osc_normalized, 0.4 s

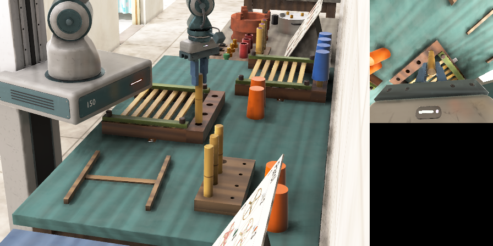R 331 218 958, 0 0 -100, -28 -96 0, 21. Base. Camera 1192 -1211 1542, -49 77 -40, 84 54 0

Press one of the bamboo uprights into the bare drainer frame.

[-0.003, 0.000, -0.073, 0.000, 0.000, 0.000, 1.00, 0.000, 0.000, 0.000]
